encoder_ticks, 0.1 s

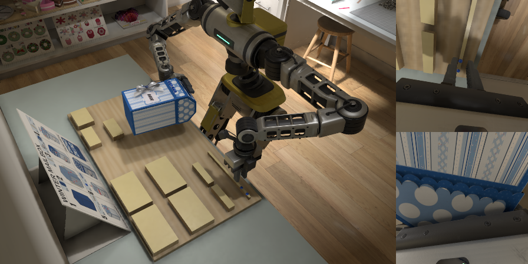R joints 26 50 -67 129 -45 9 -25, 295 32 140, 19 98 1, 38 -7 -92, 105. L joints 78 92 -89 127 -96 81 -56, 300 373 76, -1 0 -100, -100 3 1, 19. Torso joints 380. Base. Camera 854 924 1018, -41 -59 -70, -83 56 2
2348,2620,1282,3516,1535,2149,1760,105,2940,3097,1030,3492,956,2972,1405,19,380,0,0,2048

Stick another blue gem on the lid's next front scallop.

2347,2620,1283,3516,1534,2149,1759,70,2917,3111,1013,3466,936,2934,1375,19,380,0,0,2048
